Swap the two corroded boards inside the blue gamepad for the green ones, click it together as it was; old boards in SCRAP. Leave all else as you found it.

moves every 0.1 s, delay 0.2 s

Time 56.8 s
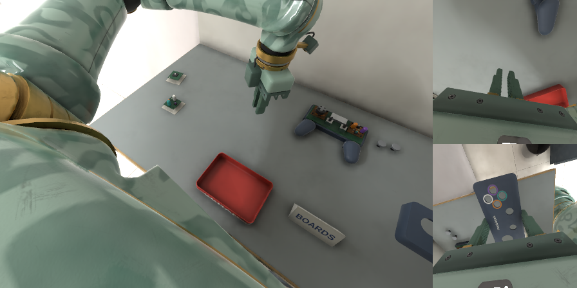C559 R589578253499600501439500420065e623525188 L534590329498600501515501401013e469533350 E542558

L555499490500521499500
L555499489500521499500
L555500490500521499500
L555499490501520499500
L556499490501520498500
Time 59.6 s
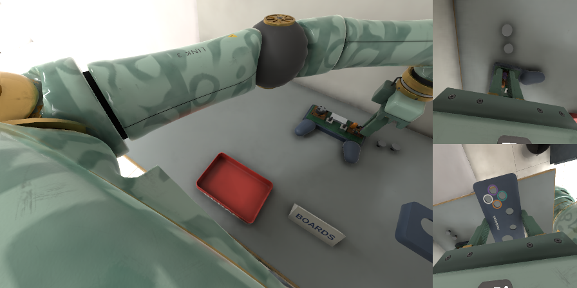C559 R589578253499600501439500420065e623525188 L595597319499600501440500420009e524542313 E542558

hold
hold
L499486500
L496475500
L483475503
L468483506
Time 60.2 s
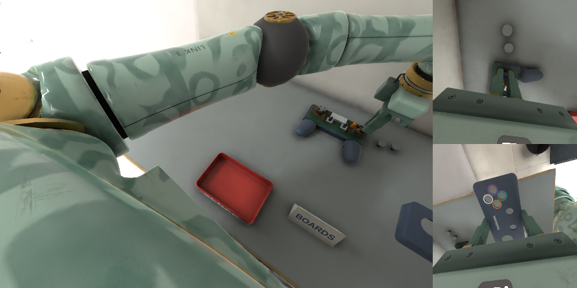C559 R589578253499600501439500420065e623525188 L594592319499600501440500420009e523540314 E542558

L455492510500499500500
L447498511
L444501511499499501500
L444501511
L444501511499499501500
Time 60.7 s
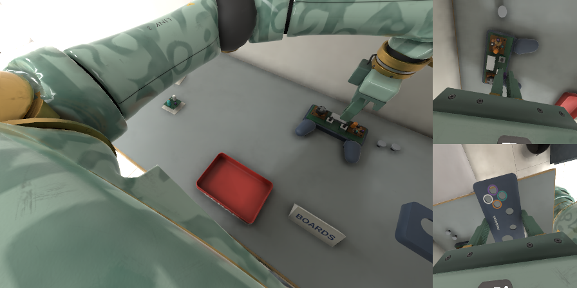C559 R589578253499600501439500420065e623525188 L573587324500600502440502420009e502539336 E542558

L444501511
L444501511499499501500
L445502511499498501500
L445502511
L445501510
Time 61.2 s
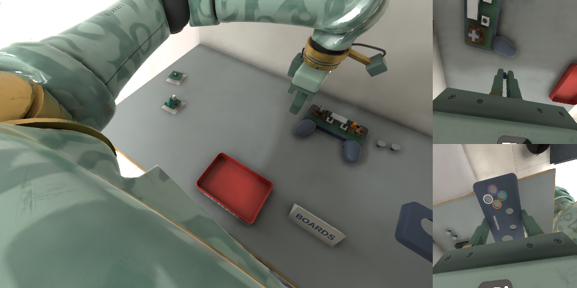C559 R589578253499600501439500420065e623525188 L544588329500600501442501418009e475539349 E542558

L445501511500499501500
L445501511
L444501511499499501500
L444501511499499501500
L445502511499499501500
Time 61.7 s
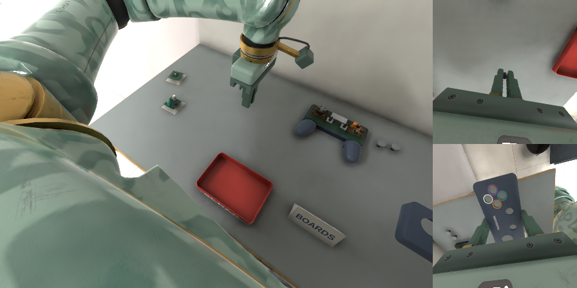C559 R589578253499600501439500420065e623525188 L516588335500600501443501418009e446539350 E542558

L445502511500499501500
L445501511500499501500
L446501511500499501500
L450502510499498500500
L456503509
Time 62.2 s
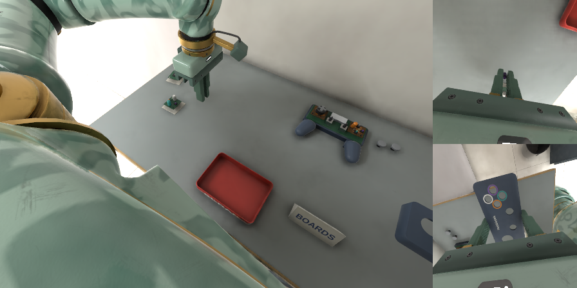C559 R589578253499600501439500420065e623525188 L488589340500600500445500417009e416539340 E542558

L470509506
L484515503
L494512501
hold
hold
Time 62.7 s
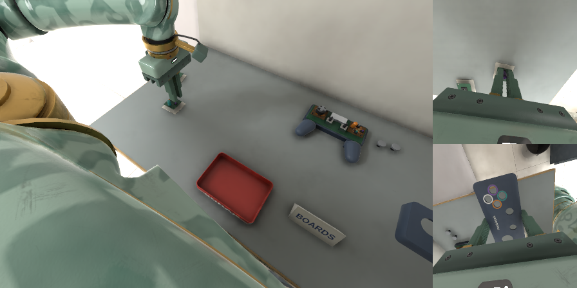C559 R589578253499600501439500420065e623525188 L474594343500600499446499416009e404538330 E542558

hold
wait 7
L500501500
L500503500
L499504500
L499504500501500500500
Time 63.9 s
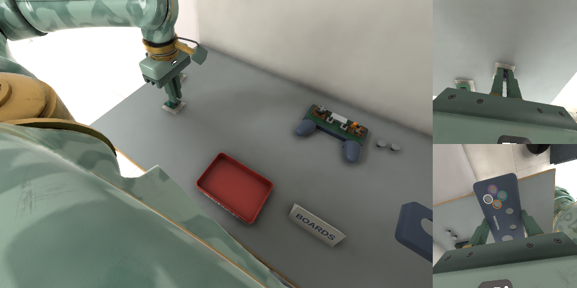C559 R589578253499600501439500420065e623525188 L475594343500600499446499416009e404538330 E542558

L499505500
L499505500
L499504500
L500504499
L500504499
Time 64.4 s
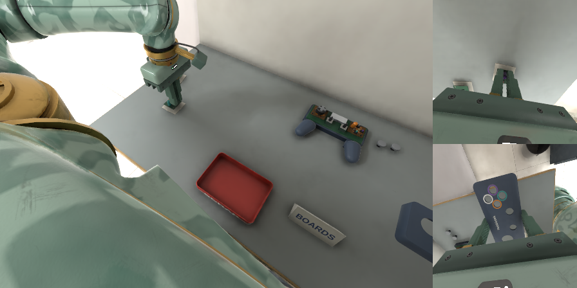C559 R589578253499600501439500420065e623525188 L474597343499600500446500416009e404539330 E542558

hold
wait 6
L500499500500500500505
L500500500500500500504
hold
hold
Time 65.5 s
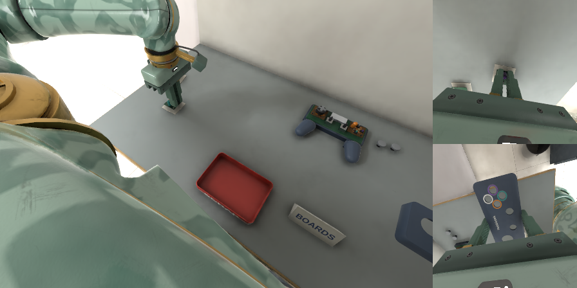C559 R589578253499600501439500420065e623525188 L474598343499600500446500416014e404539330 E542558

hold
L501491499
L503479499
L515477497500499500500
L531485494500498500500
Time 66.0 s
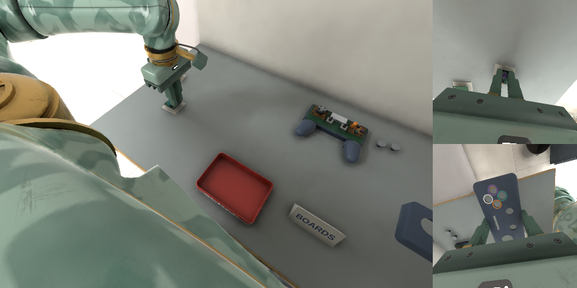C559 R589578253499600501439500420065e623525188 L475594343500600500446500416013e404538330 E542558

L545494492500497501500
L551498491500496501500
L553499489500496500500
L553498489500497500500
L554499490500497499500
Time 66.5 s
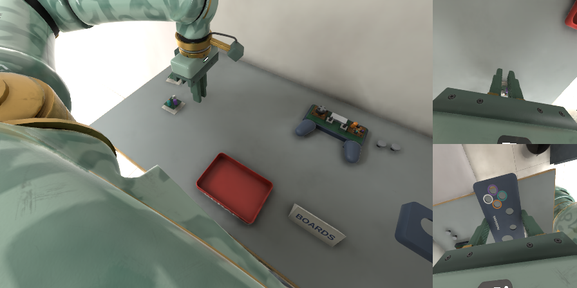C559 R589578253499600501439500420065e623525188 L497590339499600501451500413013e426541345 E542558

L554499490500496499500
L554499490500496499500
L554499490501496500500
L554499490501496500500
L554499490500497499500
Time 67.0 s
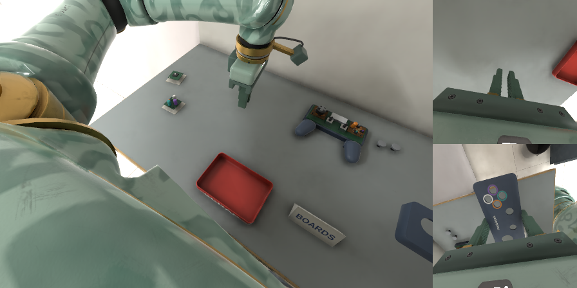C559 R589578253499600501439500420065e623525188 L526590334498600501457500410013e457541351 E542558

L554499490500497499500
L553499490500496499500
L554499491501496499500
L554499491501496499500
L554499491501496499500
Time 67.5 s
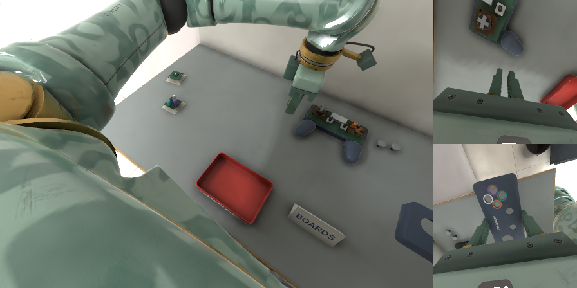C559 R589578253499600501439500420065e623525188 L554590329498600501463500407013e485539346 E542558

L554499491500497499500
L552499491500497498500
L550499491500497498500
L539504494501497499500
L525511497501498499500
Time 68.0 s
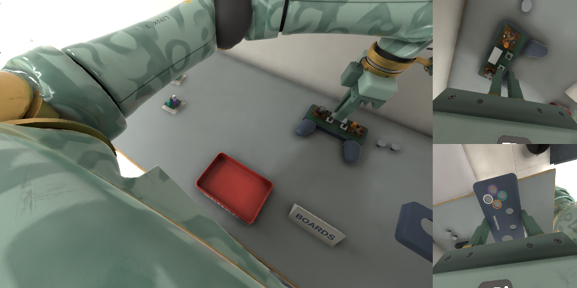C559 R589578253499600501439500420065e623525188 L581590324498600501469500405013e511538329 E542558

L512511500
L504506501
hold
hold
hold
